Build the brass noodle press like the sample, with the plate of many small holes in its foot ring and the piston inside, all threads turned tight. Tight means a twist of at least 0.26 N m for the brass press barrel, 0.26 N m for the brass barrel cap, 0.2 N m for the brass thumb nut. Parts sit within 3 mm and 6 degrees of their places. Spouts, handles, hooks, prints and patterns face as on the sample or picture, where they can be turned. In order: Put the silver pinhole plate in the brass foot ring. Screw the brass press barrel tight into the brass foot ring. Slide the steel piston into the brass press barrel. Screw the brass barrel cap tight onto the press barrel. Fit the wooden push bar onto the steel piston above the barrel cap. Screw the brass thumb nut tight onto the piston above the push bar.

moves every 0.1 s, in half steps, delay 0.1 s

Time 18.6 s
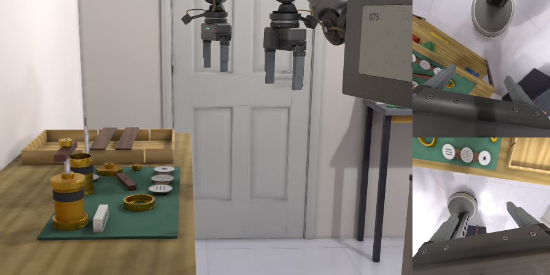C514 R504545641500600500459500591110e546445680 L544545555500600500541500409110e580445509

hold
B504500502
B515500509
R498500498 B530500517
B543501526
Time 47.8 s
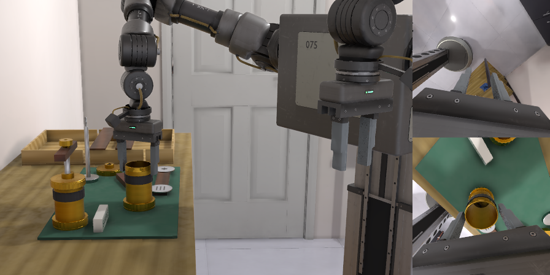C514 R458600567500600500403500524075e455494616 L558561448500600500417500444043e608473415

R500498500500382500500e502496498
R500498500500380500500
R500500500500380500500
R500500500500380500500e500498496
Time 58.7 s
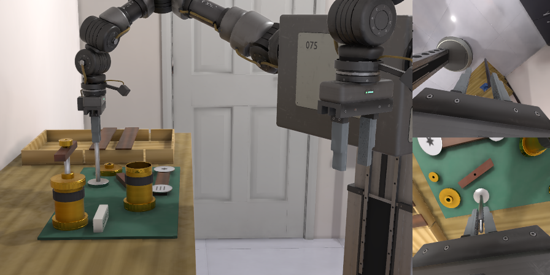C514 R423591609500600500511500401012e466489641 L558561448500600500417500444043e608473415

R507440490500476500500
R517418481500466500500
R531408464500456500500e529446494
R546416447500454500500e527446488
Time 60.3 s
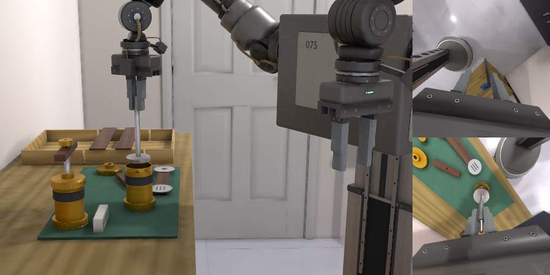C514 R458562566500600501591500458012e471469623 L558562448500600500417500444043e608473415

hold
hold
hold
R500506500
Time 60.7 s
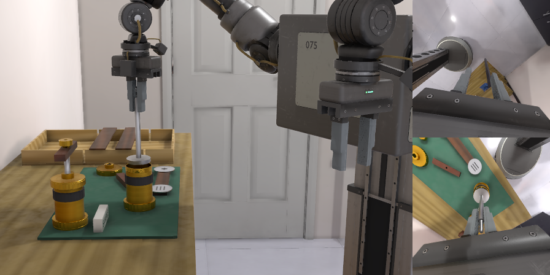C514 R458562566500600500591500459012e471469623 L558561448500600500417500444043e608473415

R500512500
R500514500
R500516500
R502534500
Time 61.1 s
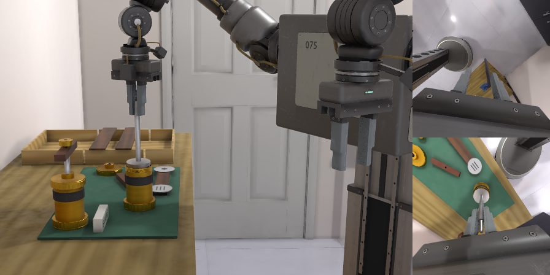C514 R458565566500600500591500459012e469470622 L558561448500600500417500444043e608473415

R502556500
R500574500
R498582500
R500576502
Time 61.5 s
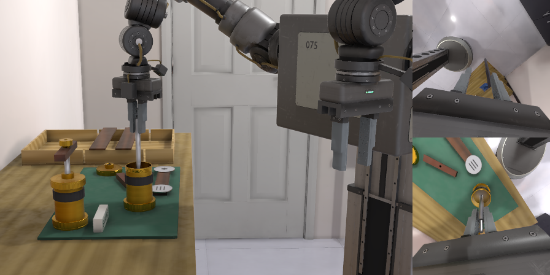C514 R458577566500600500591500459012e465475620 L558561448500600500417500444043e608473415

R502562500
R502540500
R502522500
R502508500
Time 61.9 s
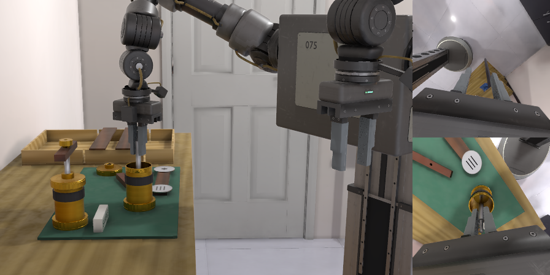C514 R458589566500600501591500459012e460482616 L558561448500600500417500444043e608473415

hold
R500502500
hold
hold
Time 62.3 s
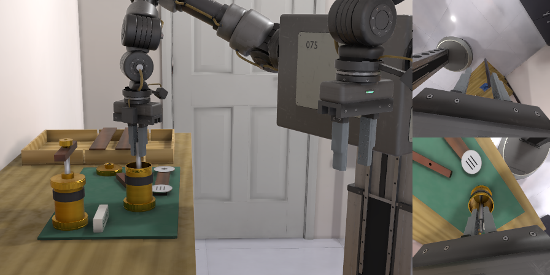C514 R458590566500600500591500459012e460483616 L559561448500600500417500444043e608473415

R500498500
hold
hold
hold
R500500500500500500526
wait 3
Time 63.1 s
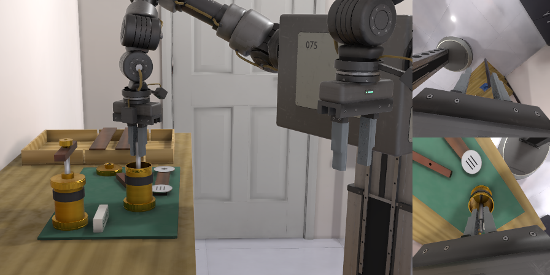C514 R458590566500600500591500459012e460483616 L559561448500600500417500444043e608473415

hold
hold
R500496500500500500507
R500484500500498500500
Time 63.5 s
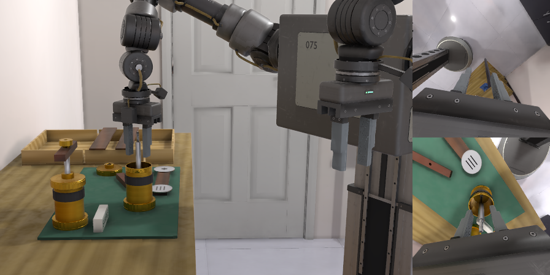C514 R458590566500600500591500459038e460483616 L558561448500600500417500444043e608473415

R500464500500496500500
R502434500500492500500
R499414508500490500500
R490414525500486500500
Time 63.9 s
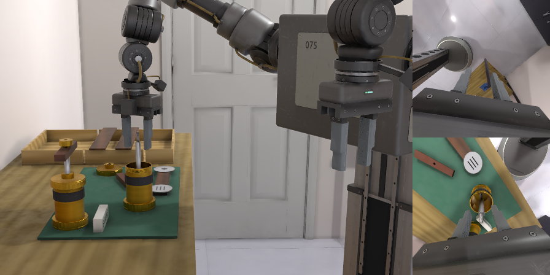C514 R458580566500600500593500462045e465476619 L558562448500600500417500444043e608473415

R478442549500484500500
R467496572500484500500
R458538587500486500500e499548574
R455558595500486500500e495564572
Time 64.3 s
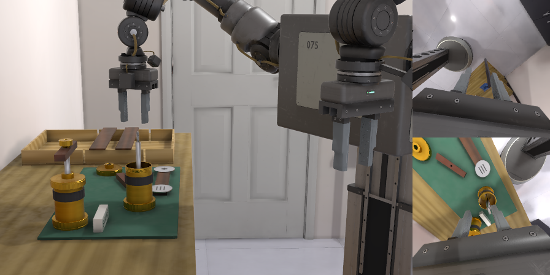C514 R454571575500600500596500471045e469474629 L559561447500600500417500444043e608473415

R455560593500486500500e499564570
R459558591502488500500
R459556591502488500500
R457558593502488502500
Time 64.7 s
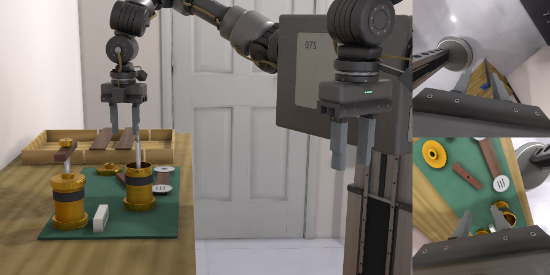C514 R445583594501600500598499481045e469487644 L558561448500600500417500444043e608473415

R457558591500488502500
R457558593500488502500
R457556591500486500500
R457558591502486500500
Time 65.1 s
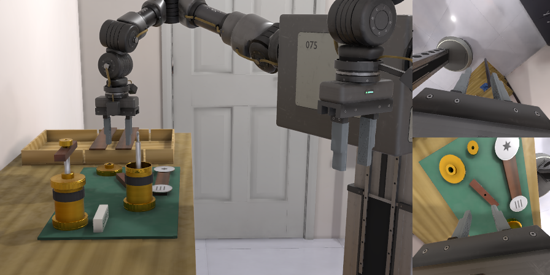C514 R437595613500600499599500489045e471498656 L558561448500600500417500444043e608473415

R457556589502488502500
R460552583502488502500e505538518
R465546570500490502500e499534510
R476534548500492502500
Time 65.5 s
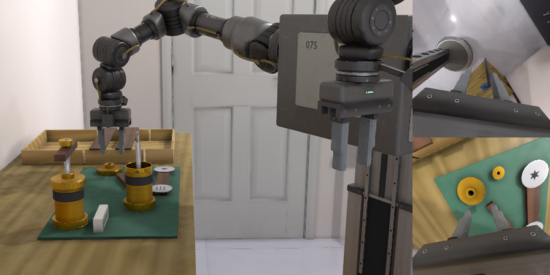C514 R428607631500600500600500499045e473507661 L558562448500600500417500444043e608473415

R486522527
hold
R498500502502500500500
hold
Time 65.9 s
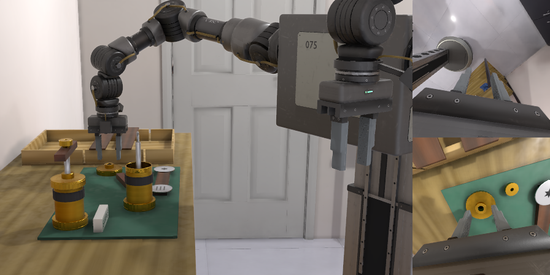C514 R425612638500600500600500502045e472510661 L558561448500600500417500444043e608473415

R500500500
hold
R500506500
R500512500
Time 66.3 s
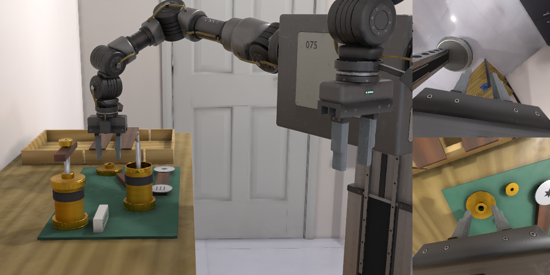C514 R425612638500600500600500503045e472510661 L558561448500600500417500444043e608473415

R500520498
R498526498
R500524500
R500518500
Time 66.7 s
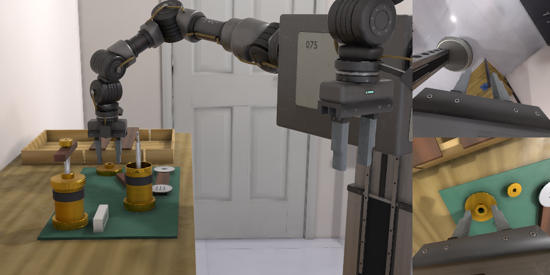C514 R425616638500600500600500502045e471511659 L559561448500600500417500444043e608473415

R500510500
R500504500
hold
R500500500500500500469
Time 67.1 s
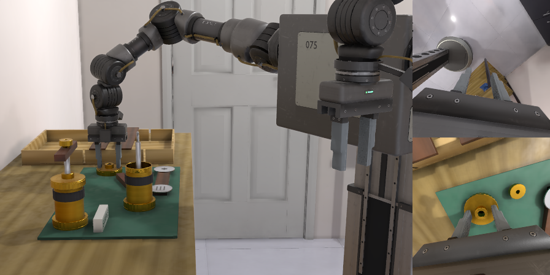C514 R425619638500600500600500502045e470512658 L558561448500600500417500444043e608473415

hold
hold
hold
hold
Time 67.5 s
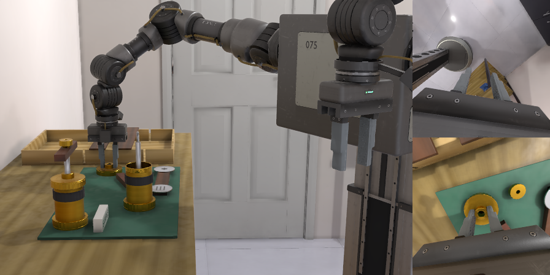C514 R425619638500600500600500502026e470512658 L558561448500600500417500444043e608473415

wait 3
R500486500500494500500
R500470498500488500500
R502442496500478500500
R507420490500466500500
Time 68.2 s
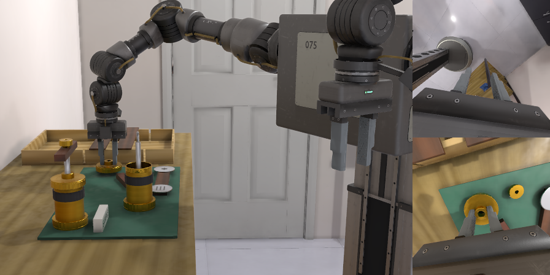C514 R424615638500600500600500508026e470510659 L558561448500600500417500444043e608473415

R514404475500456500500e523456512
R521402457500450500500
R529414438500450500500
R536430422500452498500
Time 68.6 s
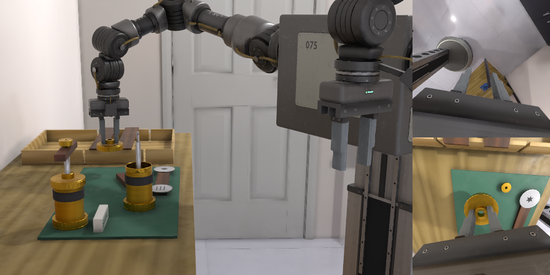C514 R427596632499600500592501539026e475502661 L559561448500600500417500444043e608473415

R542444413500454498500
R543450407500454498500
R543452405500456500500
R545454403500456500500
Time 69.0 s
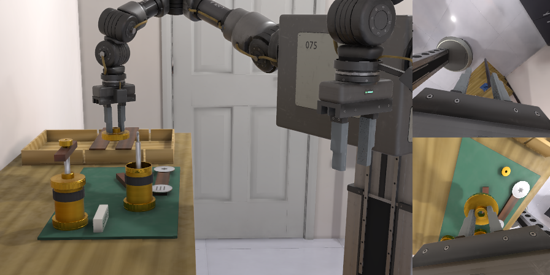C514 R436585614500600500575500567026e475491655 L558561448500600500417500444043e608473415

R545454403498458500500
R545454403498456498500
R545454405500456498500
R545454403500456498500e495452433
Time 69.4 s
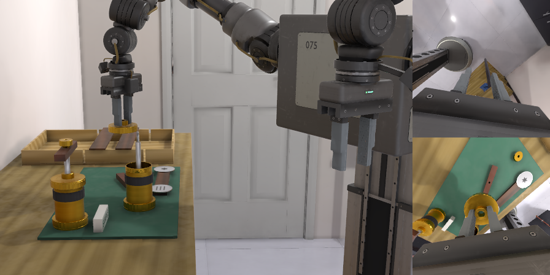C514 R445576595500600500551500586026e473479644 L558561448500600500417500444043e608473415

R545456405498456498500
R545458405498454500500
R543470409500450500500e495466429
R538486419500446498500e482490439
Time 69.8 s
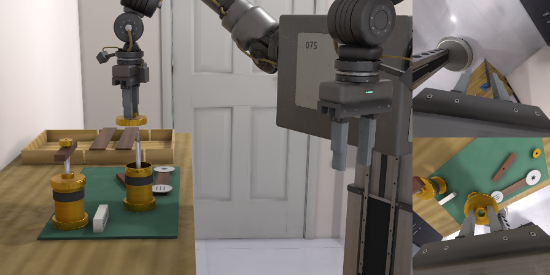C514 R455566574499600501516500599026e473468626 L558561448500600500417500444043e608473416

R524506446498456498500e479508460
R510518475498468500500
R502514494498484500500
R502504500
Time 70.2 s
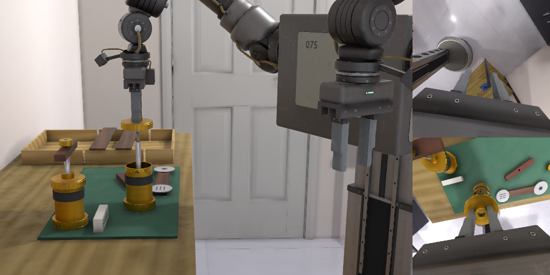C514 R458568566500600500492500600026e470469621 L558562447500600500417500444043e608473415

hold
hold
hold
hold
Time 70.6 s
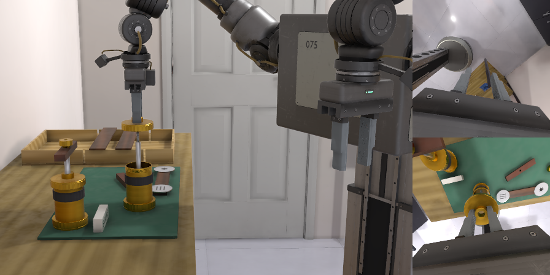C514 R458568566500600500492500600026e470469621 L559561448500600500417500444043e608473415

R500512502
R500524502
R502542500
R502552500
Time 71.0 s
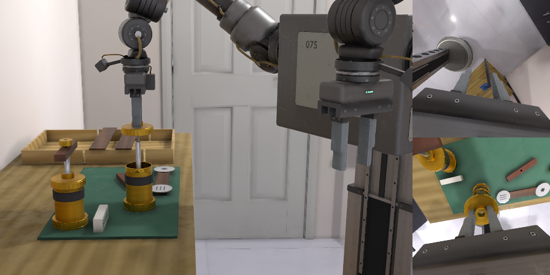C514 R458572566500600500492500600026e468470620 L558561448500600500417500444043e608473415

R500544500
R500526500
R502514500
R502508502
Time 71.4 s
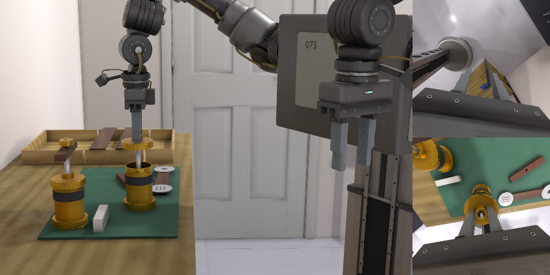C514 R458580566500600500492500600026e465475617 L558561448500600500417500444043e608473415

R502504500
R500500500
hold
hold
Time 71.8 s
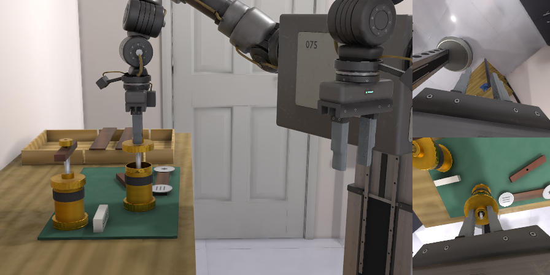C514 R458581566500600500492500600026e464476617 L558561448500600500417500444043e608473415

hold
R502516500
R500534500
R500546500
R500546500
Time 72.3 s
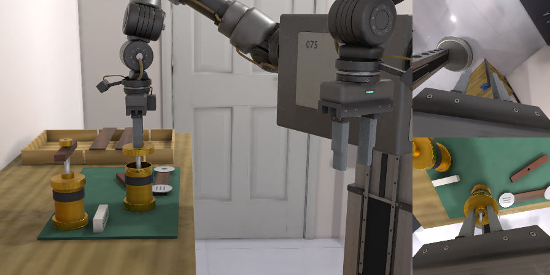C514 R458586567500600500492500600026e461479615 L559561448500600500417500444043e608473415

R500536500
R500520500
R502512500
R502512500
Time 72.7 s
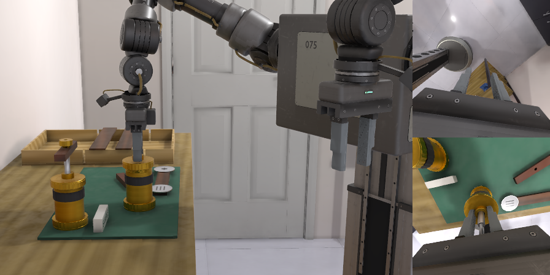C514 R458592566500600500492500600026e459482614 L558561448500600500417500444043e608473415

R502510500
hold
hold
R500510500500546500500e494514502
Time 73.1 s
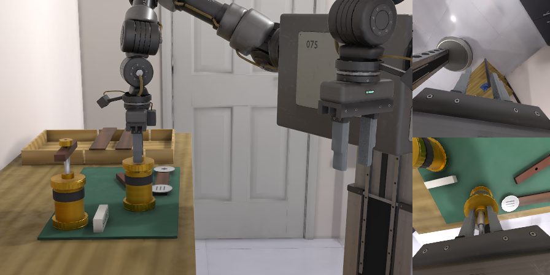C514 R458593566500600500492500600026e459483613 L559561448500600500417500444043e608473415

R500508500500592500500e494514504
R500508500500616500500e496512502
R500508500500620500500e496510500
R500508500500620500500
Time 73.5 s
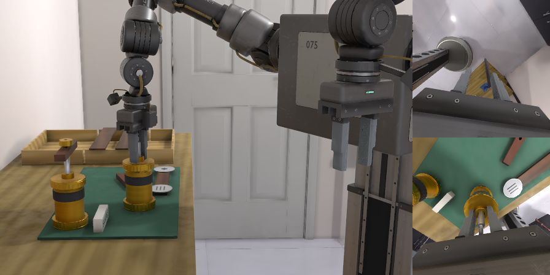C514 R458593566500600500551500586026e459484614 L559562448500600500417500444043e608473415

R500508500500620500500
R500508500500620500500
R500508500500620500500
R500508500500618500500e496510504
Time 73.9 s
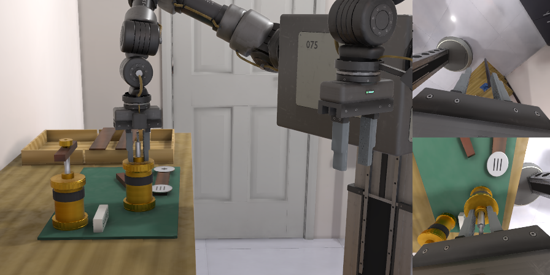C514 R458593566500600500598500519026e458484614 L559561448500600500417500444043e608473415

R500508500500618500500e494514504
R502508500500620500500e496510502
R502508500500620500500e496510500
R502508500500618502500e496510502
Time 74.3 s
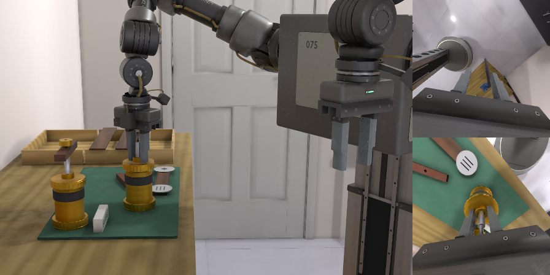C514 R458593566500600500580500440026e458486615 L559561448500600500417500444043e608473415

R502508500500618502500
R500508500500620500500
R500508500500620500500
R502508500500620500500
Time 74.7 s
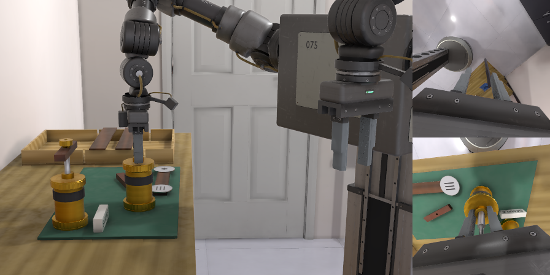C514 R458593566500600500509500400026e458486616 L559561448500600500417500444043e608473415

R502508500500618500500e496510502
R502508500500620500500e494514502
R502508500500620500500e494514502
R502508500500620500500
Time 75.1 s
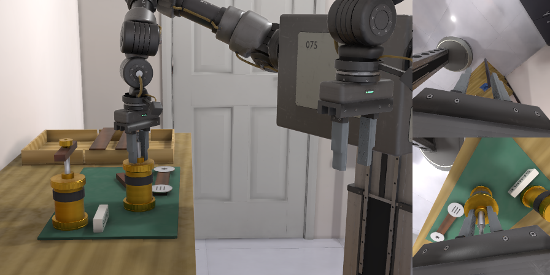C514 R458593566500600500431500427026e457487616 L559561448500600500417500444043e608473415

R502508500500618500500
R500508500500620500500
R500508500500620500500
R500508500500620500500e496512502
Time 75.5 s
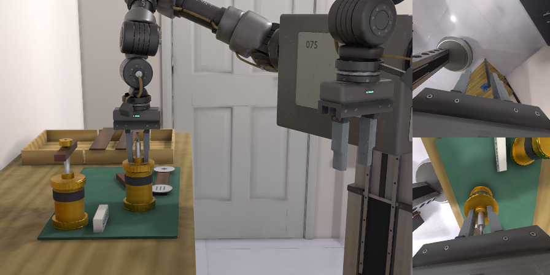C514 R458593566500600500400500502026e457488616 L559561448500600500417500444043e608473415

R500508500500620500500e496514502
R500504500500620500500e498508502
R500502500500612500510
R500498500500574500509
